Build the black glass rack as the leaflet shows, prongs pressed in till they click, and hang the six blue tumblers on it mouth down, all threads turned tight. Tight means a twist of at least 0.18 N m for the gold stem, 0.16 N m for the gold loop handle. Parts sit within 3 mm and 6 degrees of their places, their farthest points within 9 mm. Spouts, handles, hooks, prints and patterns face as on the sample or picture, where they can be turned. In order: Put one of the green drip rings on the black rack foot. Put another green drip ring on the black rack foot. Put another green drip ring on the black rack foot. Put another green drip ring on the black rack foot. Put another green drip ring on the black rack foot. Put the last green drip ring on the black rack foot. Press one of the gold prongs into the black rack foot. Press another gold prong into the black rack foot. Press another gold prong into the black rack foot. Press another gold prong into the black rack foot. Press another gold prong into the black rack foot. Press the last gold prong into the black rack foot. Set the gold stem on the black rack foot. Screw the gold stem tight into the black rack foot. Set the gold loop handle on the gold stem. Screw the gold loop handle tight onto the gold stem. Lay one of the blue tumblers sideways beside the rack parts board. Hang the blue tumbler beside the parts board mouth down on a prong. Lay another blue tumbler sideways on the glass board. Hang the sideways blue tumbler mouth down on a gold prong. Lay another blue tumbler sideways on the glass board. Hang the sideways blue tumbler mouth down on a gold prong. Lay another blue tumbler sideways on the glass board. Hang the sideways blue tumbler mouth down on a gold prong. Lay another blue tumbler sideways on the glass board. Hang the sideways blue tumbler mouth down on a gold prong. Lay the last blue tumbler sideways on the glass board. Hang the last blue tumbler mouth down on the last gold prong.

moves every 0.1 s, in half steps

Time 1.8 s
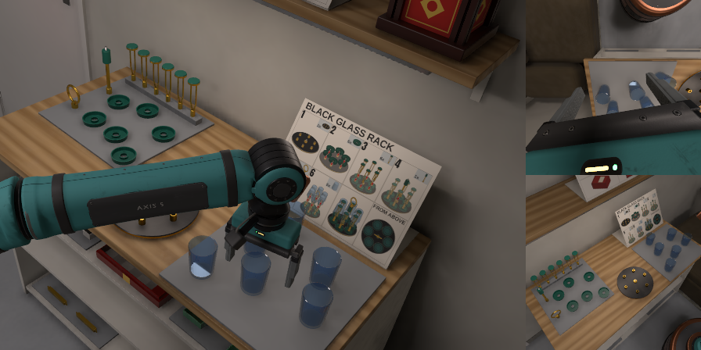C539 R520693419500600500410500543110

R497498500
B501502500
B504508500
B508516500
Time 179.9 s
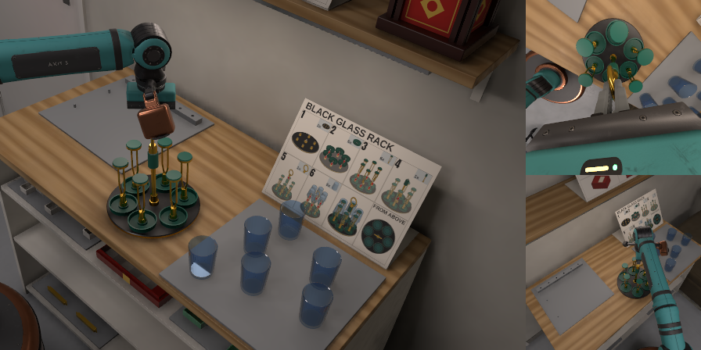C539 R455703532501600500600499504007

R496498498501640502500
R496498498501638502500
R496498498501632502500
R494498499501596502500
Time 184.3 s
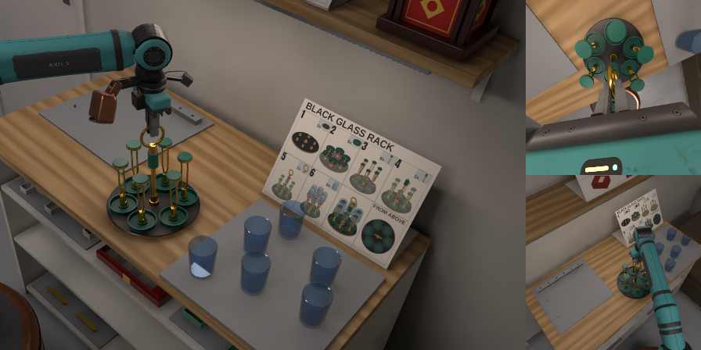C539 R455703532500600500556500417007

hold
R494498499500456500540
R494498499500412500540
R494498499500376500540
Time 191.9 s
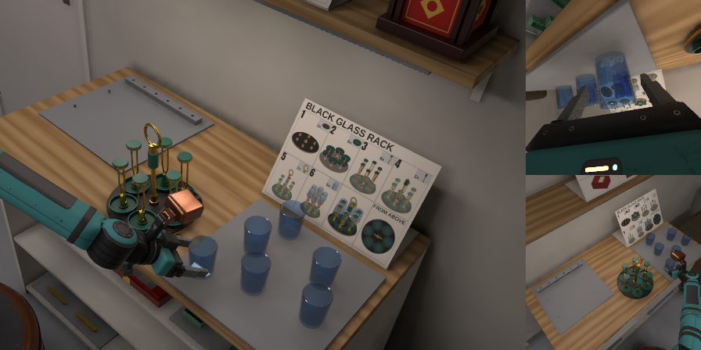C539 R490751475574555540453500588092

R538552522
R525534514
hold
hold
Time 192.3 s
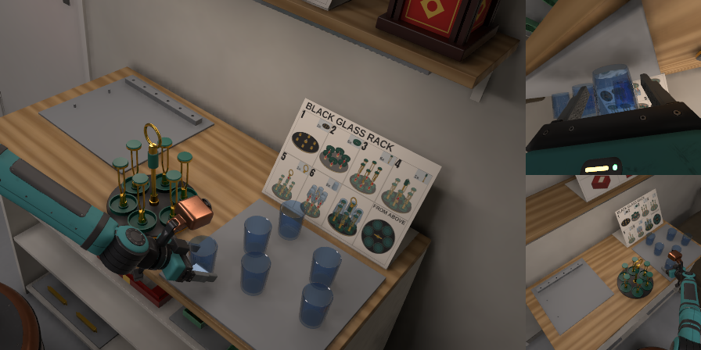C539 R495757478574555540453500588092

R497498500
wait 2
R497496500499500498460
R497496500499500498460
R497496500500500500460
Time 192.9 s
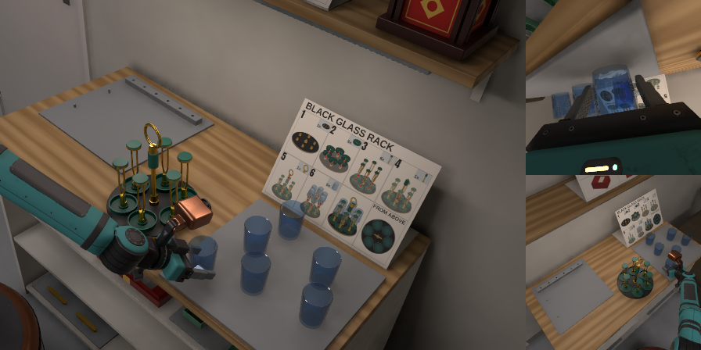C539 R494757478574555539453500588064

R497498500500500500460
R499498498500500500490
R499498498500500500490
R501486509498500504490
R506468525494498509500
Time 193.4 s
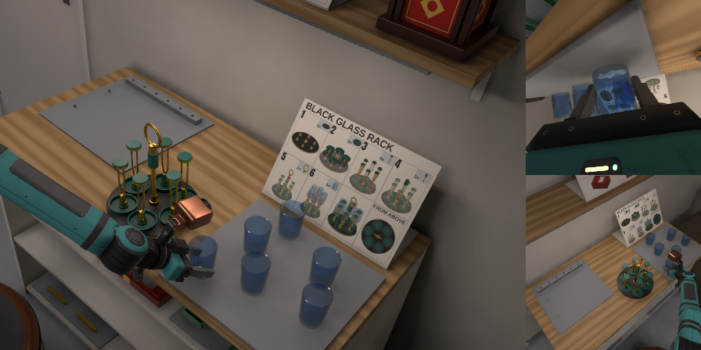C539 R494757478574555539453500588063

R511452554491494519500
R516448582485490528500
R519452604479488537500
R523454616474486540500
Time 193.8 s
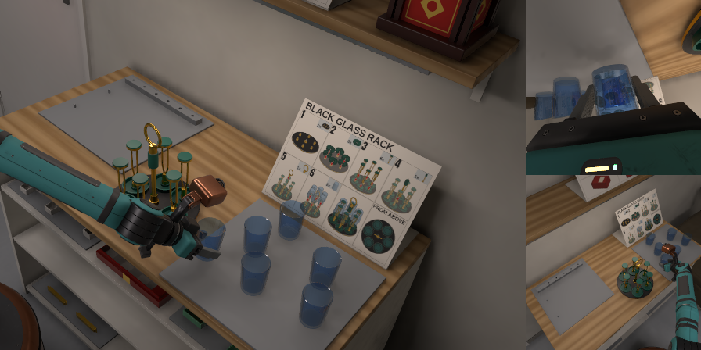C539 R497750489563567538449500586063

R519456621471484542500
R515456624470478544500
R510460628468472542500
R504460630467466540500
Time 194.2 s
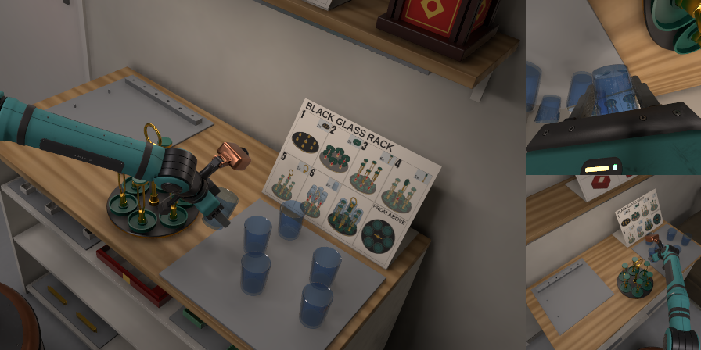C539 R500744510541586531439501579063

R496464633468460538500
R487466634465454534500
R477472634464452533500
R459480629462452529500
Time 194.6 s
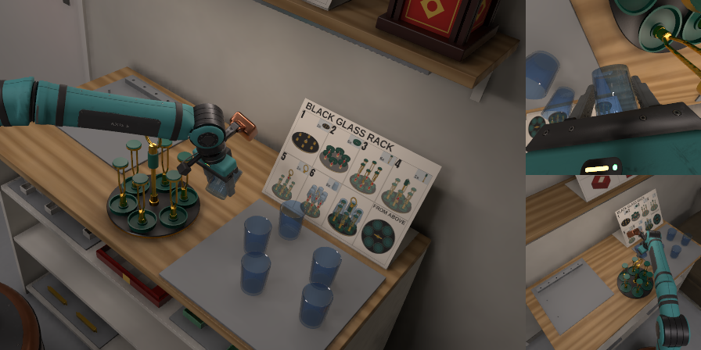C539 R499739531517597519422501563063

R443490624461454528500
R423500616461458525500
R409508606463464521500
R397516597464470518500
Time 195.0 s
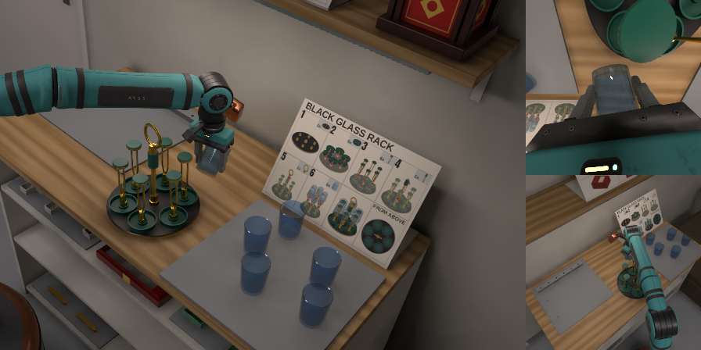C539 R489739551500600498409501542063

R390520587467474516500
R386524581468478513500
R382526576469480512500
R380530573471482511500
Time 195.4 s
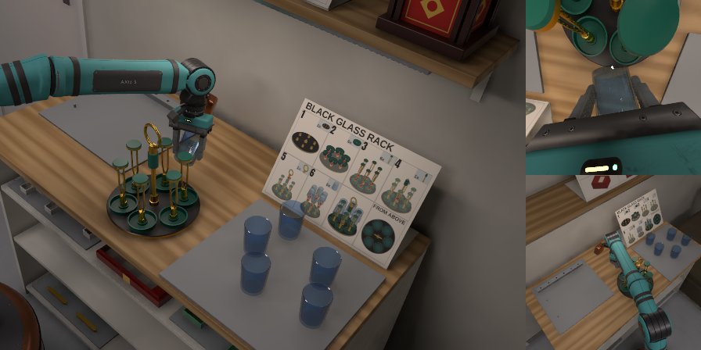C539 R471743565494598479404501529063

R379530571470484509500
R380530570471484508500
R379530568471488508500
R378530567473492507500
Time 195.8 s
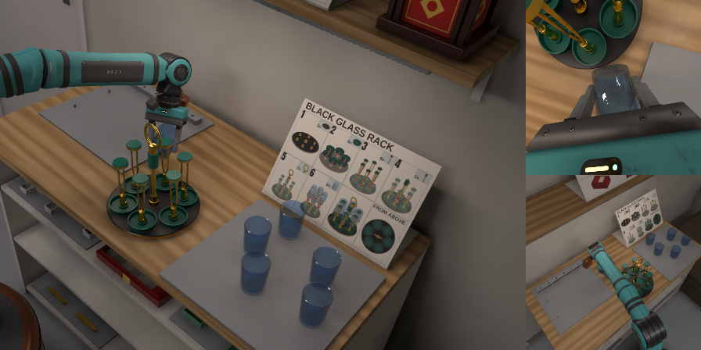C539 R452748576493592462402501520063

R378530559477502506500
R383528549483514504500
R399528534492522503500
R431532520497520502500
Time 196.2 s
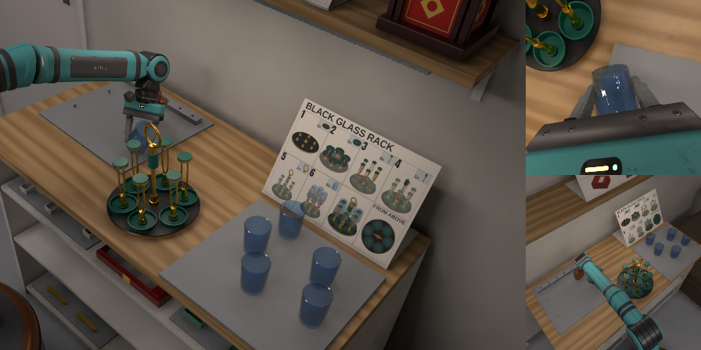C539 R433754585489587452403501524063

R461530511501514502500
R483522504
R494508502500504500500
R497500500
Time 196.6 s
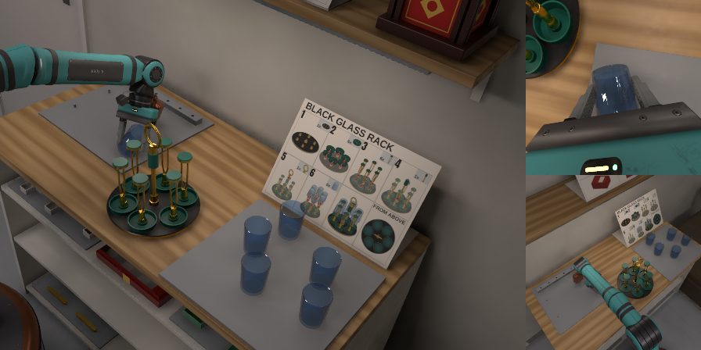C539 R429758586485587453405500530063

hold
hold
R497496500500500500525
hold
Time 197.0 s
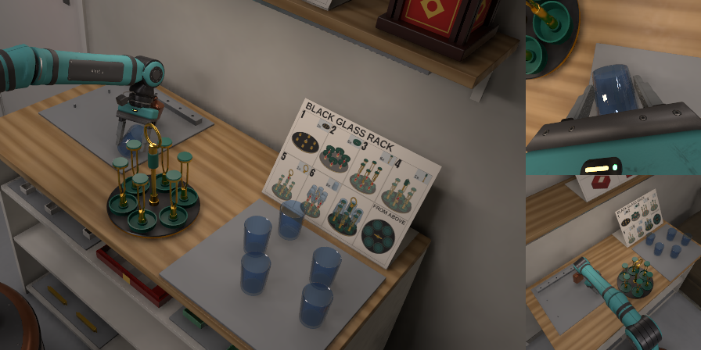C539 R429758586485587453405500531080

hold
hold
R499498498506500498500
R497500500521500492500
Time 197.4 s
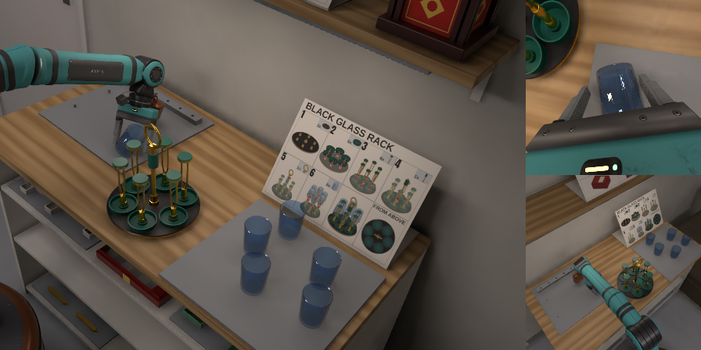C539 R429758586485588454405500531088

R498500501540500487500
R498498501553500482500
R498498501559500480500
R500498503564500479500
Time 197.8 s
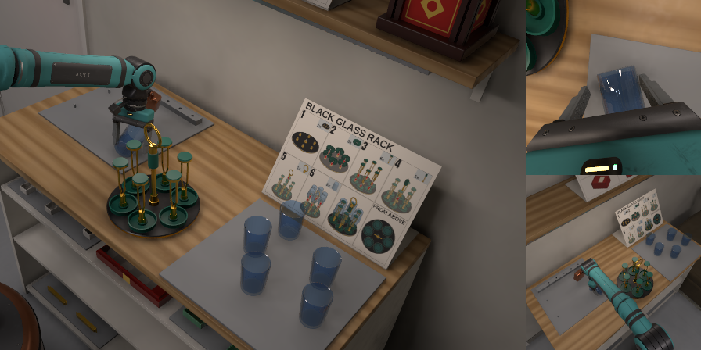C539 R429758587494598480405500531088

R500498503565500478500
R500496503570500478500
R500496503570500478500
R498494504571500476500
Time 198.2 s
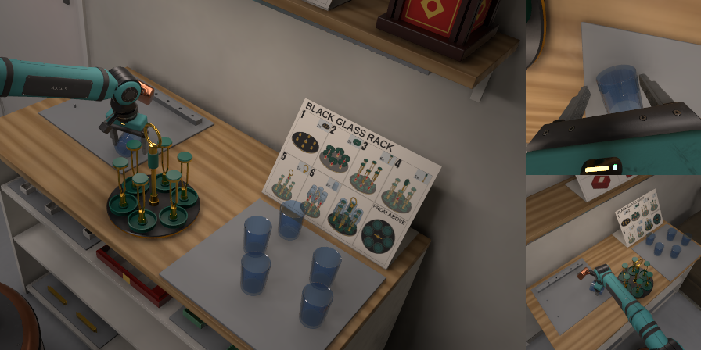C539 R429758587505598518405499530088

R500494503571500476500
R500494503569500476500
R500494500567500477500
R500494500564500479500
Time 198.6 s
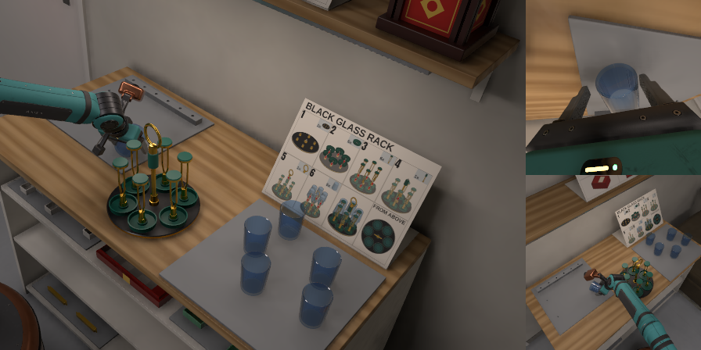C539 R429758588516583554404500529088

R500494500561502479500
R499492498558502481500
R500494497551502481500
R500494497535502487500
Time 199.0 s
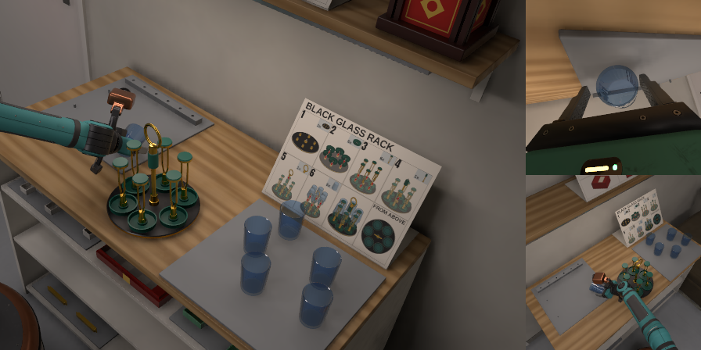C539 R429757588524560576405500530088

R502494499
hold
hold
hold
R488498501500500500490
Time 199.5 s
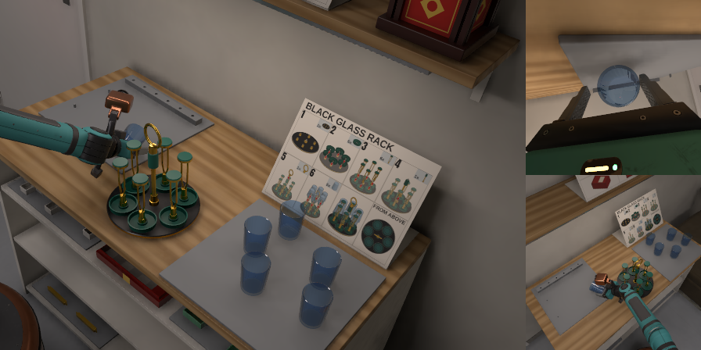C539 R429757588525556579405500531088

R482498503500500500460
R481498504500500500460
R487498502500500500460
R493498500500500500490
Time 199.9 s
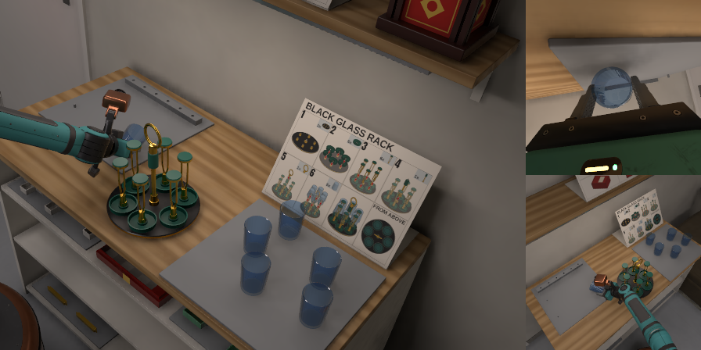C539 R427757589526556579405500531061

R497492500498498501490
R497468500492498503490
R496438498482496505500
R495414493470494509500
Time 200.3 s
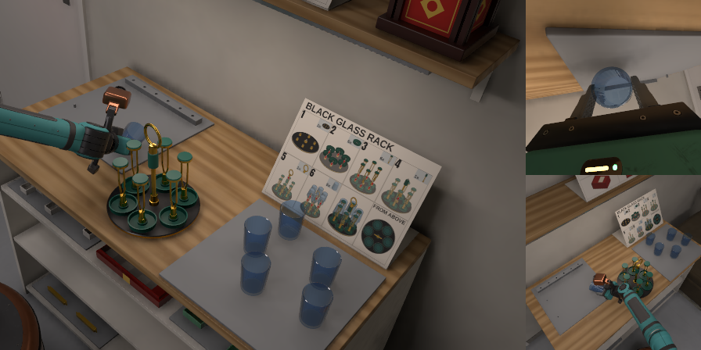C539 R427754589524559577405500530061

R494406492461494511500
R496402488452492512500
R499396478444492515500
R505390465436490516500
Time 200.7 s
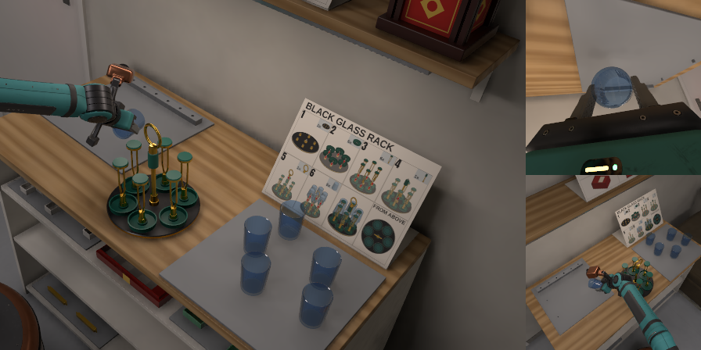C539 R426739587516578561403500525061

R511388446431492517500
R516390430428490516500
R522396413427490515500
R528402402427490515500
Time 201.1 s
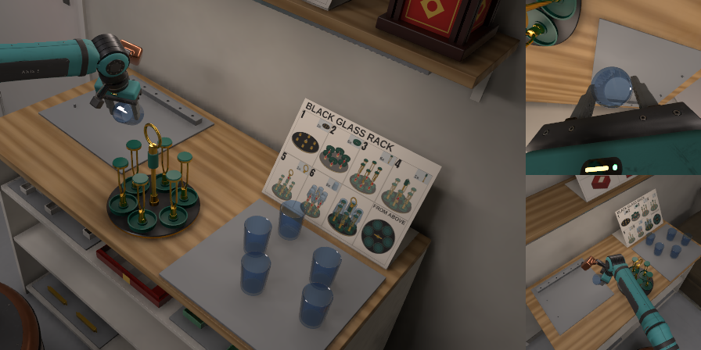C539 R428721578506596527402500520061

R533406391426490513500
R537406386426490513500
R537406383428490512500
R535414387426490510500
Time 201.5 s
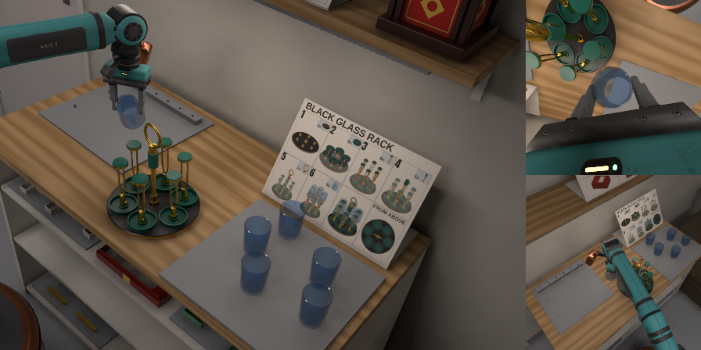C539 R435707560499599487401501514061

R530442400426490510500
R522478421428490509500
R513518449437490508500
R505538472452492505500
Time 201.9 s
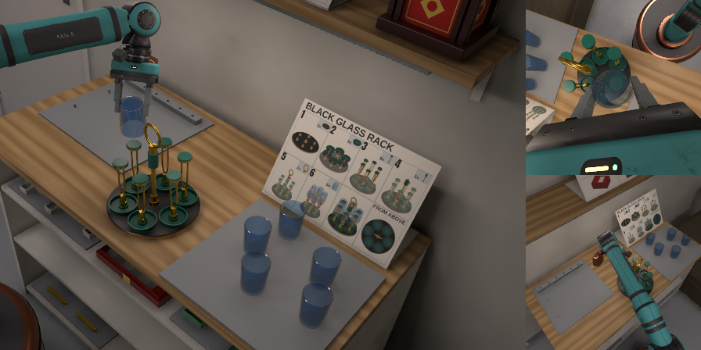C539 R439701546496587450400501509061

R499536488471494504500
hold
hold
hold
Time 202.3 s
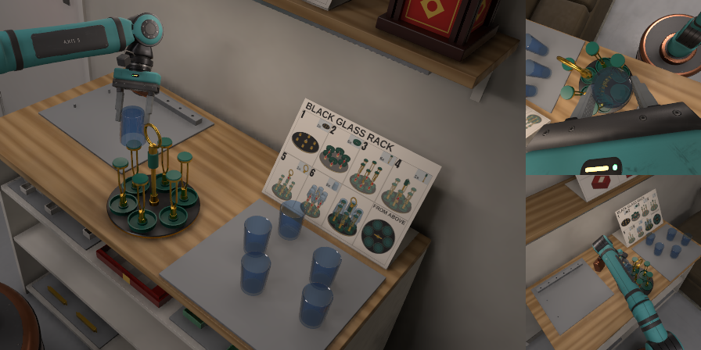C539 R440705544496579439400501506061

hold
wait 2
R496522501
R496550501
R496578501
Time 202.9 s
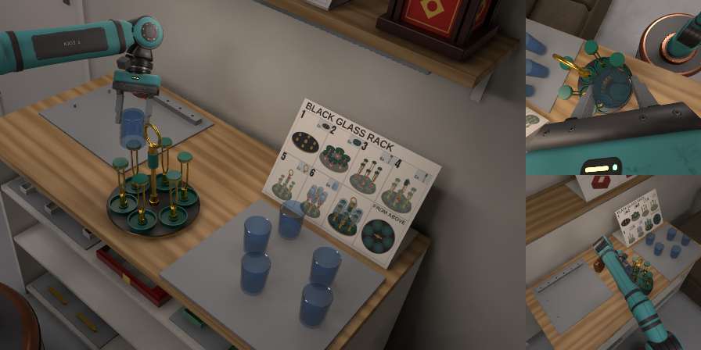C539 R440709545496579439400500506061

R497590500
R497586500
R496576498
R497558500
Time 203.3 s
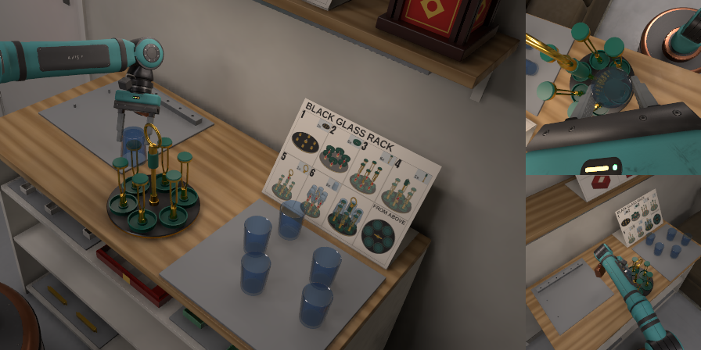C539 R440723545496579439400500506061

R497542500
R497522500
R497510500
hold
